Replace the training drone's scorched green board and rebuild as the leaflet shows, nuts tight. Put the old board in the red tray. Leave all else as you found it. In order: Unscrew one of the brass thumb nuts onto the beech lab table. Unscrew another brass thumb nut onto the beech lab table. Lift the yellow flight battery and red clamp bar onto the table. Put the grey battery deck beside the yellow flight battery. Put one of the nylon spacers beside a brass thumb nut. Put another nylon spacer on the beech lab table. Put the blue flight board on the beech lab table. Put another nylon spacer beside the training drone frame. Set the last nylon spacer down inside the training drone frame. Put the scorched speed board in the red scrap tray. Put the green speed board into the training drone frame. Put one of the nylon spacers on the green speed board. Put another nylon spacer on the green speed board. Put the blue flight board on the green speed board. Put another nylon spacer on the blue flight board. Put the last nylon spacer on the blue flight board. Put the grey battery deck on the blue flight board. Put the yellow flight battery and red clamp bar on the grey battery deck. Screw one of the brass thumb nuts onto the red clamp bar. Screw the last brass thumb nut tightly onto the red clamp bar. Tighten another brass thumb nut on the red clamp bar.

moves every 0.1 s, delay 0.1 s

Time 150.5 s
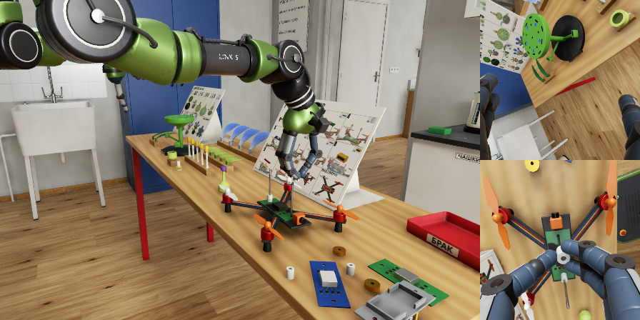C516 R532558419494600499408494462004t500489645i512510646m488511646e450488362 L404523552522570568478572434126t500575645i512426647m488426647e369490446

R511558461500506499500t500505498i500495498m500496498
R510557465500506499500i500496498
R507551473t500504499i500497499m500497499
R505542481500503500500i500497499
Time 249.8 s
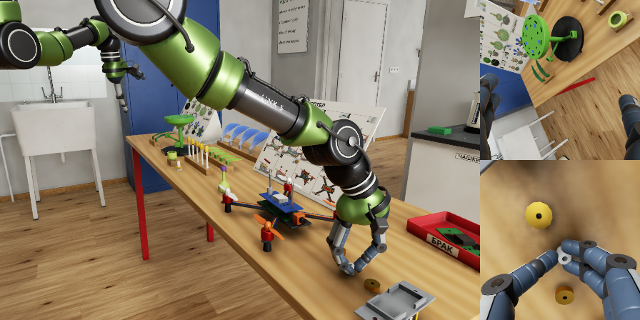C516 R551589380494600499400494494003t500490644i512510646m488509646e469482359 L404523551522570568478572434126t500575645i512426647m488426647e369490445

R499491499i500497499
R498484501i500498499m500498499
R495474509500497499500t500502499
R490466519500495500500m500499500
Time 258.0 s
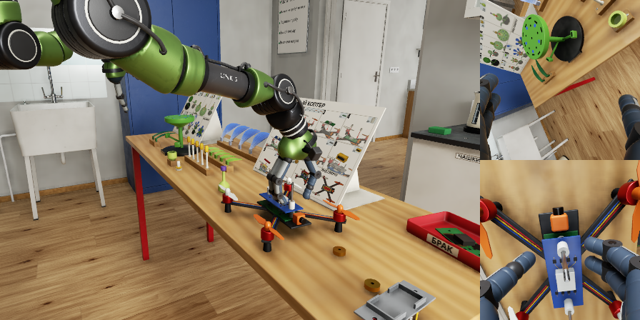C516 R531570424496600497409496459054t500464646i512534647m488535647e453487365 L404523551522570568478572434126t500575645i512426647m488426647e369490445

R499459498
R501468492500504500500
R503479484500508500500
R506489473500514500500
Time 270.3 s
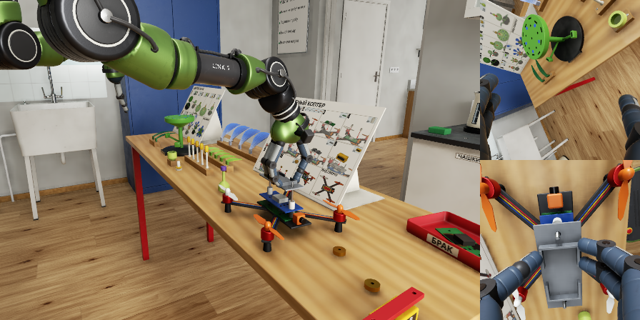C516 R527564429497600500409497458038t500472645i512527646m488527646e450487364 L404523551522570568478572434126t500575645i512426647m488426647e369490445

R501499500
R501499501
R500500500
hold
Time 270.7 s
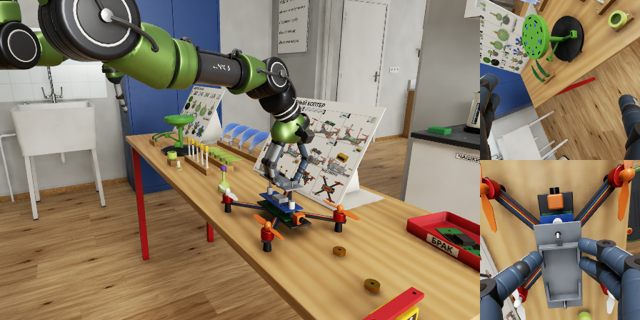C516 R527564429497600500409497458038t500472645i512528646m488527646e451487364 L404523551522570568478572434126t500575645i512426647m488426647e369490445

hold
R498500499
hold
R499500499
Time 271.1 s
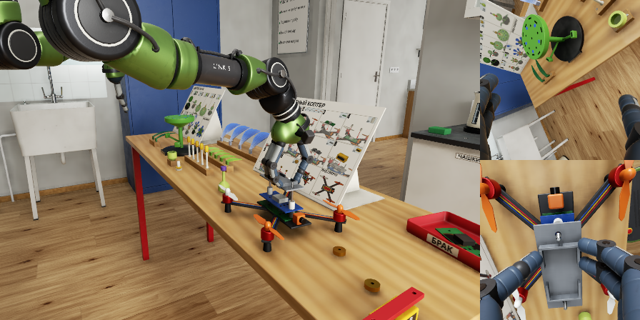C516 R527564429497600500409497458038t500472645i512528646m488527646e451487365 L404523551522570568478572434126t500575645i512426647m488426647e369490445

hold
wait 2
R499505499
R499511499
R499517499
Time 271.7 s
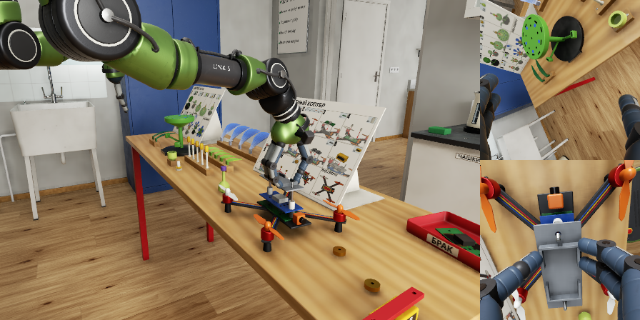C516 R527564429497600500409497458038t500472645i512528646m488527646e451487365 L404523551522570568478572434126t500575645i512426647m488426647e369490445

R500519499500500501500
R500517499
R500513499
hold
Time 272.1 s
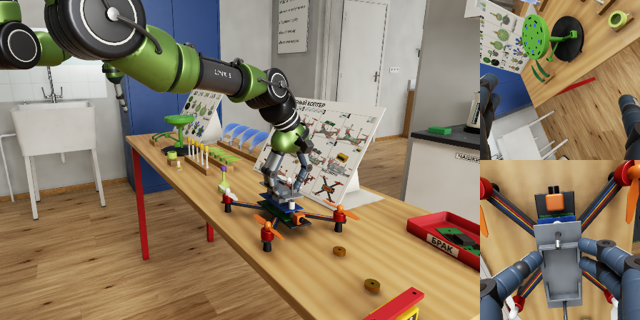C516 R527570429496600500409496458038t500472645i512528646m488527646e453486366 L404523551522570568478572434126t500575645i512426647m488426647e369490445

hold
hold
hold
Rt500509498i500492499m500492498
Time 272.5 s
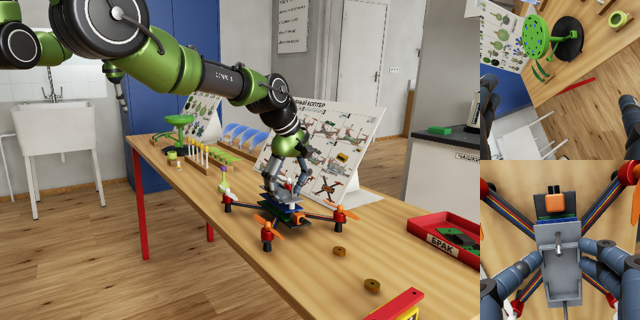C516 R527572429496600500409496458038t500472645i512528646m488527646e453486366 L404523551522570568478572434126t500575645i512426647m488426647e369490445

Rt500503500i500497500m500497500
Rt500499500i500501500m500501500
Rt500498500i500502500m500502500
Rt500497500i500503500m500503500
Rt500496500i500504500m500504500
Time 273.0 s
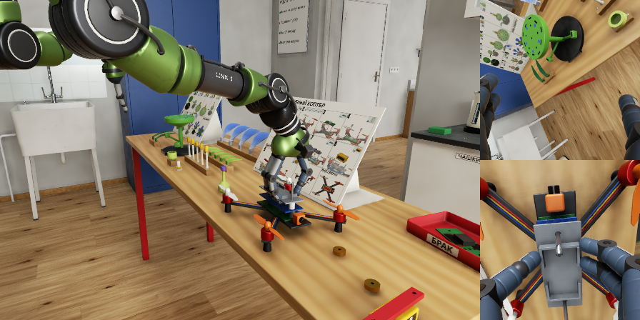C516 R527572429496600500409496458042t500470645i512529646m488529647e453486366 L404523551522570568478572434126t500575645i512426647m488426647e369490445

Rt500494500i500505500m500505500
hold
hold
hold
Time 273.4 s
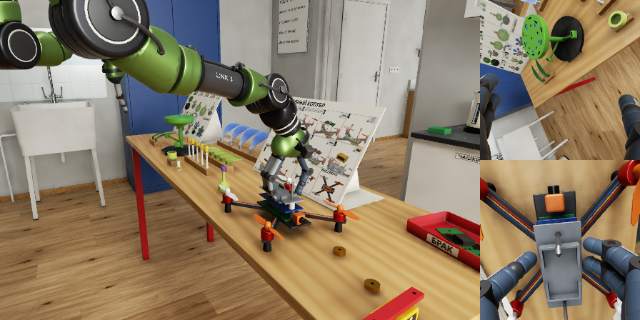C516 R527572429496600500409496458051t500465645i512534646m488534647e453486366 L404523551522570568478572434126t500575645i512426647m488426647e369490445

hold
R500498499
R500496499
R500490499
R499482499
R499471499
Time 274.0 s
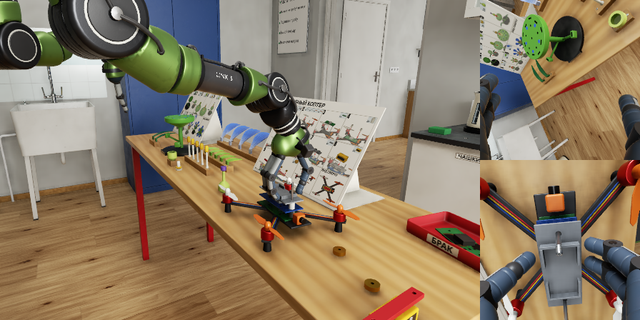C516 R527571429496600500409496458053t500464645i512534646m488534646e453486366 L404523551522570568478572434126t500575645i512426647m488426647e369490445

R499463499
R500463499
R500468497500501500500
R503478488499506500500
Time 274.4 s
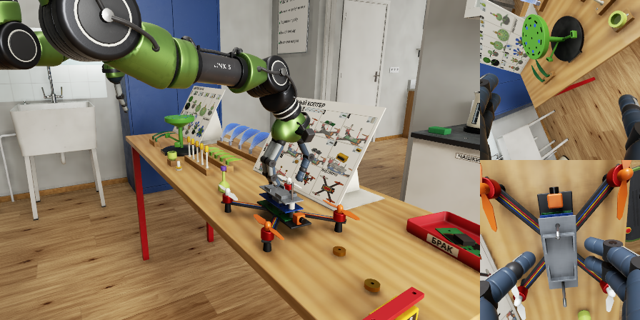C516 R527562429496600500409497458053t500464645i512535646m488534646e451487364 L404523551522570568478572434126t500575645i512426647m488426647e369490445

R507487477500512500500
R512495466500518499500
R514501458500521499500
R515505453500523499500
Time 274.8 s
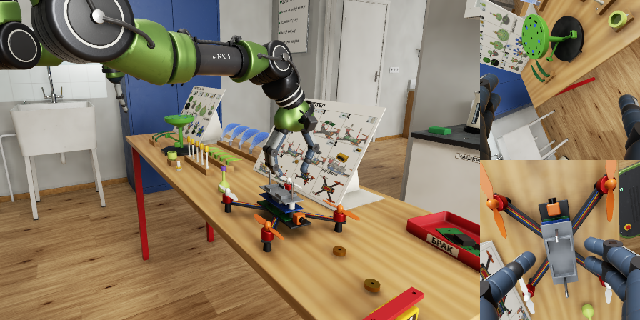C516 R529556424496600500406497466053t500464645i512535646m488534646e449488362 L404523551522570568478572434126t500575645i512426647m488426647e369490445

R516508450500525500500
R516510449499525500500
R517512449499526499500
R517512449499526499500
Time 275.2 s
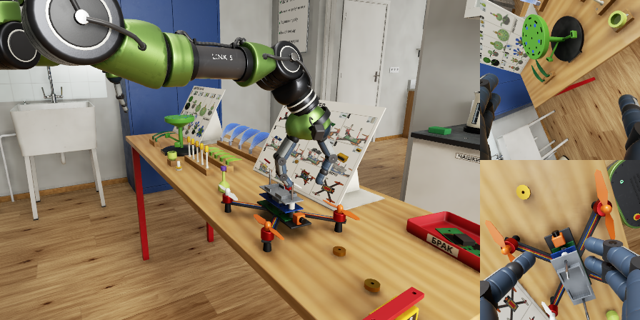C516 R534559408497600501400497494053t500464645i512535646m488534646e448489358 L404523551522570568478572434126t500575645i512426647m488426647e369490445

R517513449499526499500
R516513449499526499500
R516514449499525499500
R516514450499525499500
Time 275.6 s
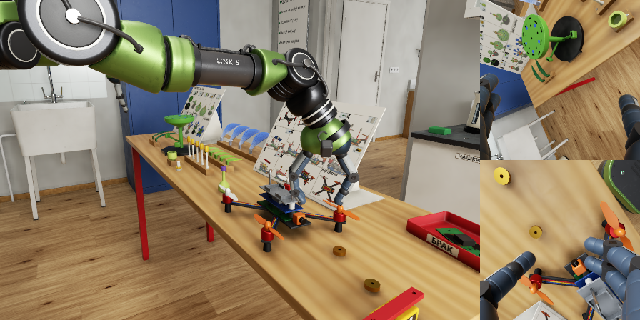C516 R539563393498600501402497521053t500464645i512535646m488534646e448489356 L404523551522570568478572434126t500575645i512426647m488426647e369490445

R517514450499525499500
R517514449499526499500
R516515449499526499500
R516515449499526499500
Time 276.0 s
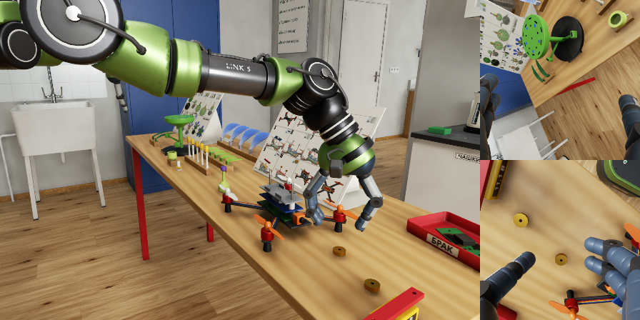C516 R544567380499600501410498543053t500464645i512535646m488534646e451488355 L404523551522570568478572434126t500575645i512426647m488426647e369490445

R516515449499526499500
R516515449499525499500
R517515451499525499500
R515514454499523500500
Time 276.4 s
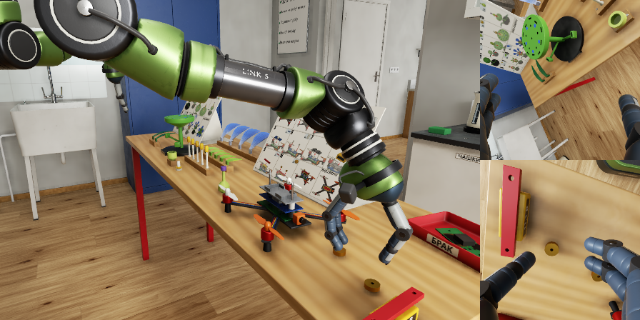C516 R549572364500600501424499565053t500464645i512535646m488534646e457487355 L404523551522570568478572434126t500575645i512426647m488426647e369490445

R513512459499521500500
R510509468499516500500
R507507476499512500500
hold
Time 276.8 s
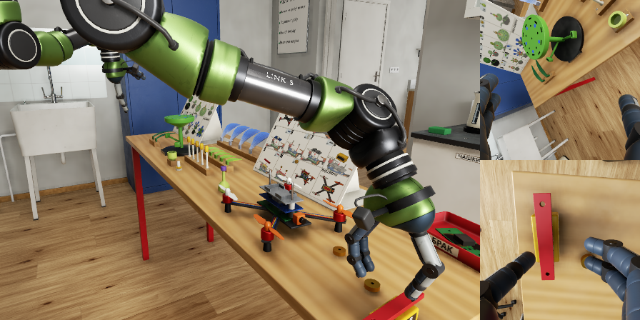C516 R553576352500600501441499581053t500464645i512535646m488534646e465484353 L404523551522570568478572434126t500575645i512426647m488426647e369490445

hold
hold
R499499498
hold
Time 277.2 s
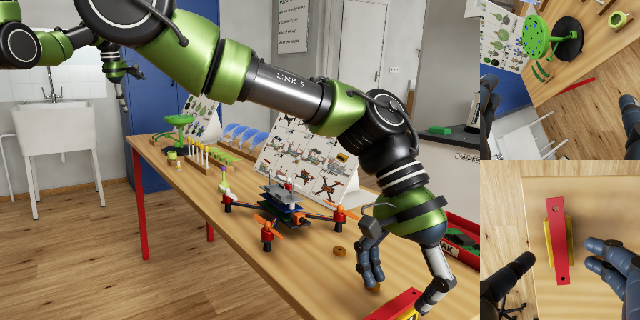C516 R554577348500600500446500584053t500464645i512535646m488534646e468483353 L404523551522570568478572434126t500575645i512426647m488426647e369490445

hold
R499506500t500501500i500499500
R500513500500500499500
R500521501
R500525501
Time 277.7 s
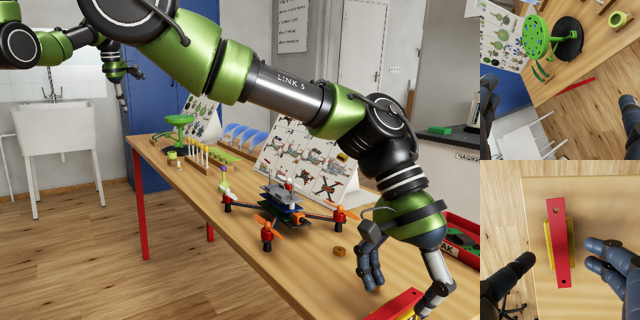C516 R554579348500600500446500584053t500465645i512534646m488534646e469483353 L404523551522570568478572434126t500575645i512426647m488426647e369490445

R500523500
R499519500
R500512500
R499506500
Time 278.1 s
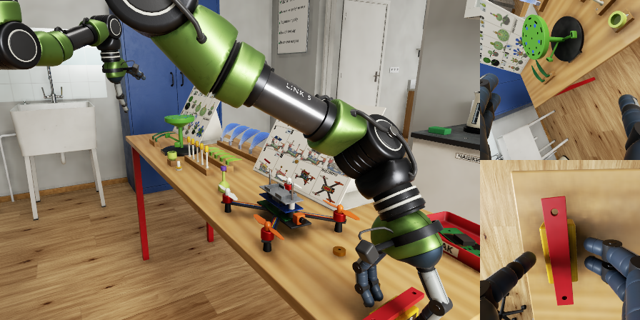C516 R555586348500600500446500584052t500465645i512534646m488534646e475480354 L404523551522570568478572434126t500575645i512426647m488426647e369490445

hold
hold
hold
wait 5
Rt500508500i500492500m500492500
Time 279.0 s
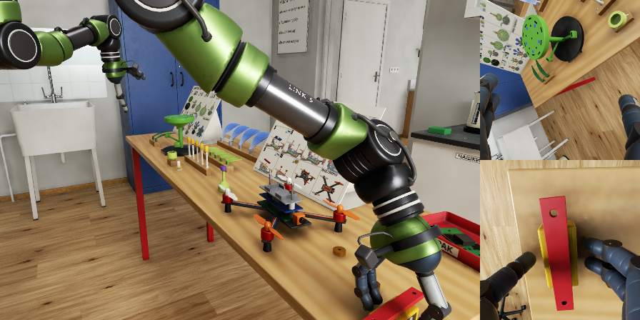C516 R555587348501600500446500584052t500465645i512534646m488534646e476479354 L404523551522570568478572434126t500575645i512426647m488426647e369490445

Rt500512500i500488500m500488500
Rt500511500i500489500m500488500
Rt500504499i500497499m500497499
Rt500509497i500493498m500494498
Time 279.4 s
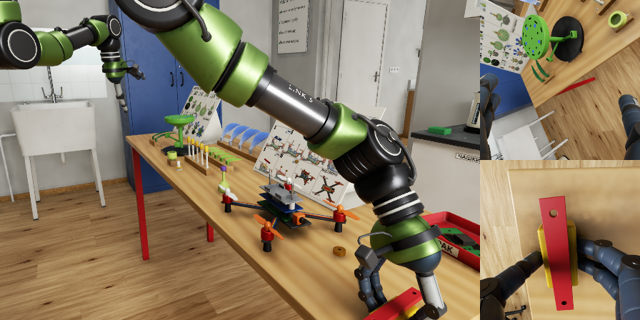C516 R555587348501600500446500584034t500474645i512525646m488525646e476479354 L404523551522570568478572434126t500575645i512426647m488426647e369490445

Rt500515494i500489496m500489496
Rt500516495i500487497m500488497
R499498500t500515495m500487497
Ri500487496
hold
